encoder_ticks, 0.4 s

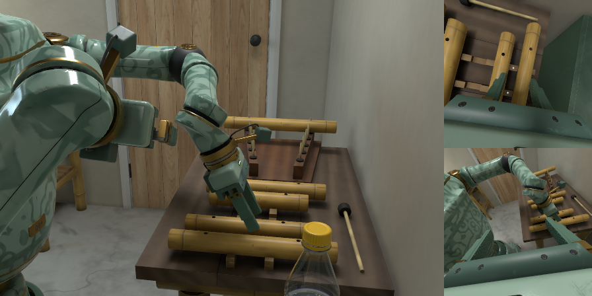R joints 55 49 -14 118 -91 102 -60, 418 -162 1101, -7 90 -44, 100 3 -9, 110. L joints 99 16 -98 95 -148 93 56, 578 25 883, 46 0 -89, 0 -100 0, 49. Torso joints 251. Base. Camera 622 -696 1287, -13 93 -35, 99 14 0
2677,2602,1891,3387,1013,3208,1364,110,3174,2230,936,3125,360,3101,2689,49,251,0,0,2048

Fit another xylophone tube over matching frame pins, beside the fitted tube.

2676,2602,1892,3387,1013,3208,1364,110,3175,2195,925,3101,366,3091,2707,49,251,0,0,2048
